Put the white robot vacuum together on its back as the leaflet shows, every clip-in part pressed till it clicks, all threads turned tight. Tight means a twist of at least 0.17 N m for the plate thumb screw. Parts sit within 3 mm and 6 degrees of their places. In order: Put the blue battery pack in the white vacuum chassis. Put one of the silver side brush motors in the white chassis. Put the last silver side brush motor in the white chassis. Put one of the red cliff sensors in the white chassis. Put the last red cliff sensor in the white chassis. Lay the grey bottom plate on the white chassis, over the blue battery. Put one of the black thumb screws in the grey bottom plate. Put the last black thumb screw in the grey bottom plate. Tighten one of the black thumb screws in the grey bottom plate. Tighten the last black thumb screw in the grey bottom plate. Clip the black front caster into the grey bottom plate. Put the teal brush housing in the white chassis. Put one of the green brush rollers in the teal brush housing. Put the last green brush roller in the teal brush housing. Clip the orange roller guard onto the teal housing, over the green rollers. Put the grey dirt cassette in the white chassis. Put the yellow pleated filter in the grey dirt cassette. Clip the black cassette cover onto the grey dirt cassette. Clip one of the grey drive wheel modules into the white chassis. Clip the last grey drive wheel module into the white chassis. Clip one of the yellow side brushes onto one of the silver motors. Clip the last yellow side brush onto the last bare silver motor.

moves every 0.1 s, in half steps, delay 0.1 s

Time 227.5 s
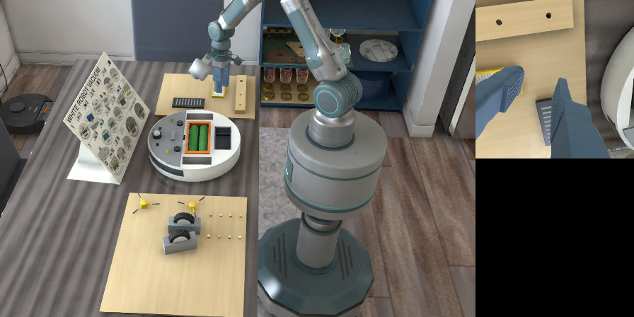C542 R489818700496599488466487407039e536688662

R493536616495444502500
R495538583497462501500
R496534547500478500500
R497522516
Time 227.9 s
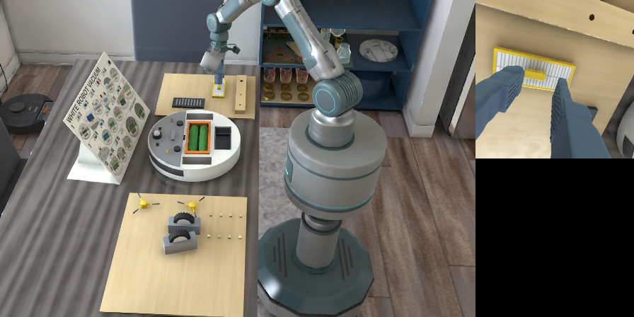C542 R489824718499599484495484402039e533700675

hold
hold
R496502498
hold
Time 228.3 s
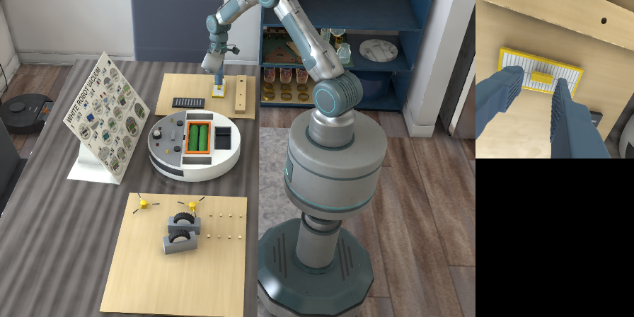C542 R489825718499599484495484401039e533701675

R496510498
R498520495
R498530495
R498530495
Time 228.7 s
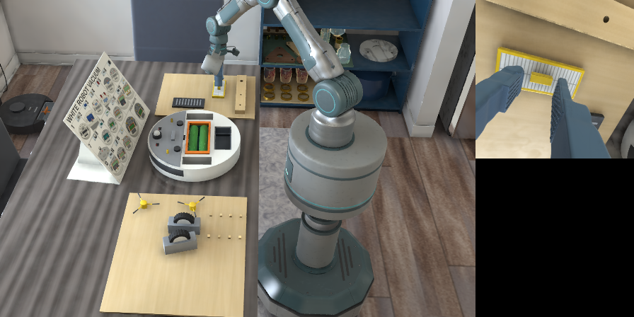C542 R489828718500599484495484401039e532702676

R498526499502500501495
R497518501
R497514503
R497512503
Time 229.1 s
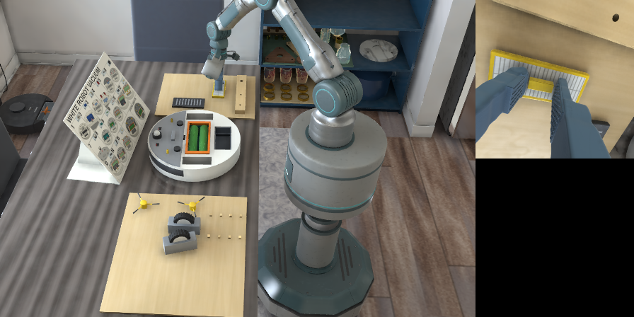C542 R489832718499599485495485401034e531704677

R497510501
hold
R498508499498500499500
hold
R498508499498500499486
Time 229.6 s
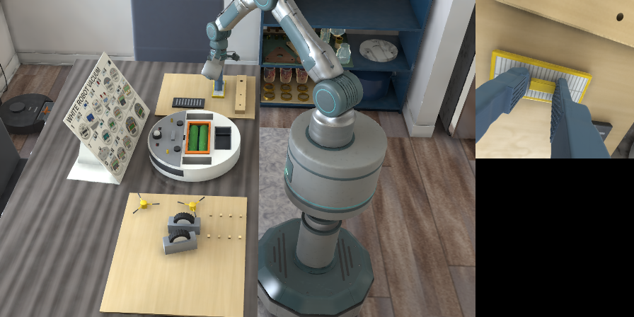C542 R488832718499599485495485401033e531704677

hold
hold
R499508497
hold
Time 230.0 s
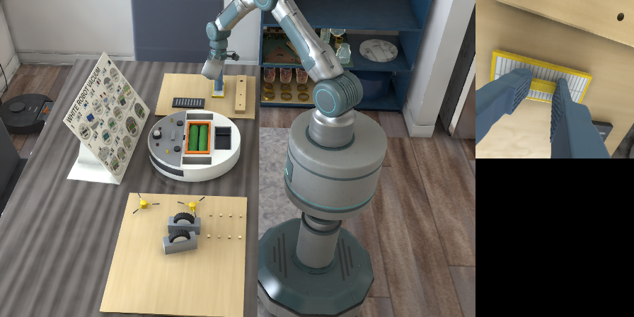C542 R488832719499599485495485401028e531705677

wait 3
R499496497
R499482497
R499456497
R498438495
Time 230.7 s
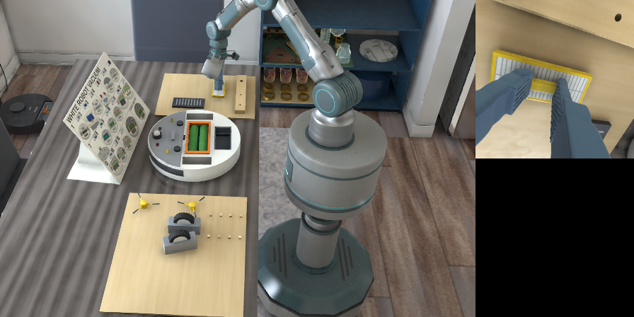C542 R488831718499599485495485401028e531704677

R499434482
R500444462
R502458428498498499500
R503466398
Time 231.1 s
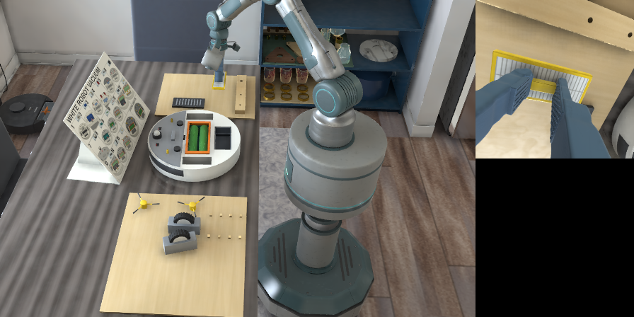C542 R489819715499599485495485401028e535695671

R506478377500496500500
R507486371
R508492369498498499500
R507494371496498498500
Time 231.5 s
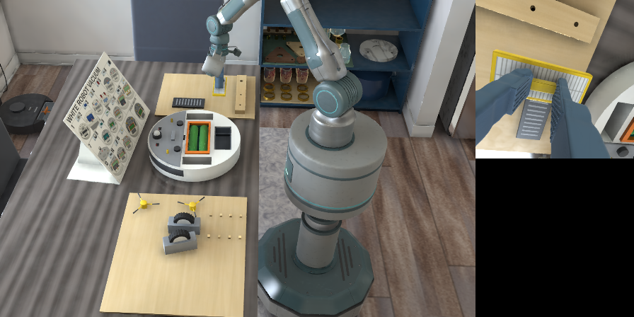C542 R490813692499599486497486401028e537684657

R505494370
R506496368498496499500
R506496368
R508496369498498499500
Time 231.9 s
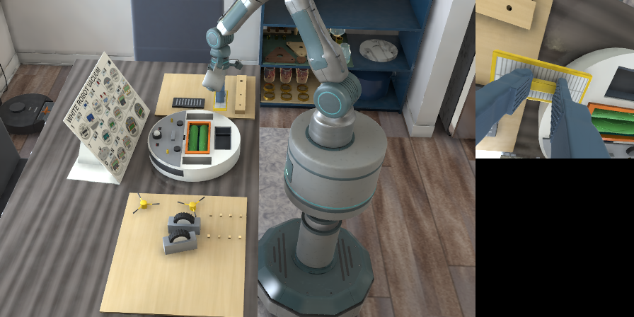C542 R492811663500599486499486401028e540675640

R505496370498498499500
R507500371
R503506378498496499500
R505514390
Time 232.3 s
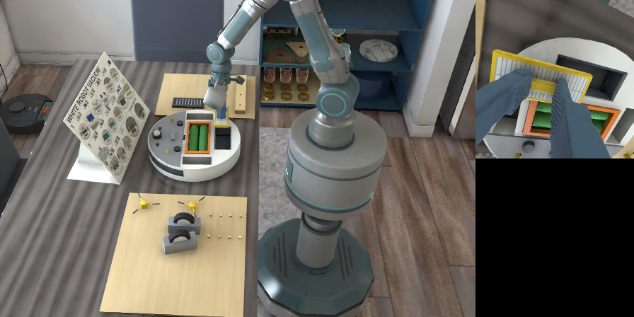C542 R493810640501599486500486401028e542672630

R500522423
R500526456
R497518483
hold
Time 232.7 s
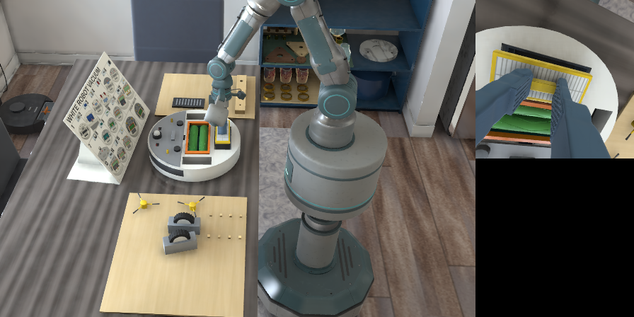C542 R495814624501599486501486401028e540672624

hold
hold
R498510499
R498516499497500501500
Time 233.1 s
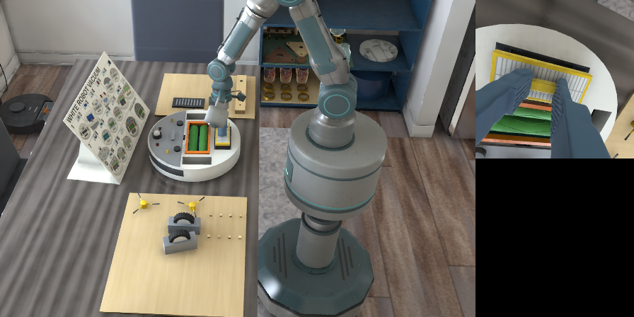C542 R494814623501599485501485401028e540672624

R498522499
R496524500
R496534498
R498540499
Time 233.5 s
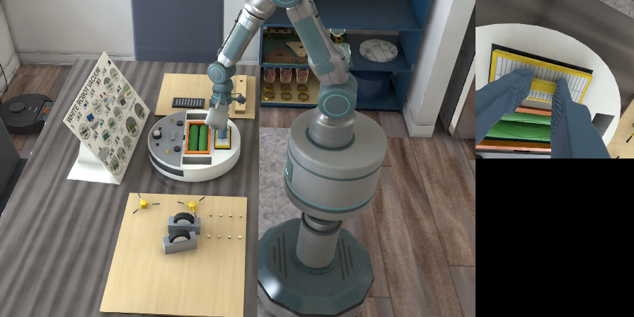C542 R495818623500599484502484401028e537674625

R498536499
R497526501
hold
hold
